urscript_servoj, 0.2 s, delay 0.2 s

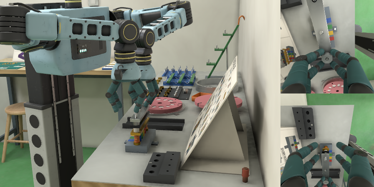R joints 107 54 -107 121 -83 83 45, 404 -180 991, 0 0 -100, -94 -35 0, 45, tips 19 -31 131, 19 30 131, -19 30 131, -19 -30 131. L joints 98 19 -102 115 -87 78 -78, 346 2 951, 0 0 -100, -99 -15 0, 13, tips 18 14 131, 19 -15 131, -19 -15 131, -19 15 131. Torso joints 712. Base. Camera 1009 -1029 1302, -53 81 -25, 84 54 -4
servoj([1.8754, 0.9387, -1.8631, 2.1104, -1.4450, 1.4406, 0.7837]) # right
rq_move(153) # right
set_thumb([0.019, -0.031, 0.131]) # right
set_index([0.019, 0.030, 0.131]) # right
set_middle([-0.019, 0.030, 0.131]) # right
set_ring([-0.019, -0.030, 0.131]) # right
servoj([1.7189, 0.3398, -1.7888, 2.0020, -1.5127, 1.3626, -1.3540]) # left
rq_move(226) # left
set_thumb([0.018, 0.014, 0.131]) # left
set_index([0.019, -0.015, 0.131]) # left
set_middle([-0.019, -0.015, 0.131]) # left
set_ring([-0.019, 0.015, 0.131]) # left
set_torso([0.712])
set_base([0.000, 0.000, 0.0000])

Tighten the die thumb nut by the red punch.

servoj([1.8762, 0.9388, -1.8624, 2.1103, -1.4441, 1.4414, 0.7837]) # right
set_index([0.019, 0.031, 0.131]) # right
set_middle([-0.019, 0.031, 0.131]) # right
servoj([1.7391, 0.3379, -1.8047, 2.0047, -1.4998, 1.3453, -0.2790]) # left
rq_move(227) # left
set_index([0.019, -0.014, 0.131]) # left
set_middle([-0.019, -0.015, 0.132]) # left
set_base([0.000, 0.000, -0.0002])
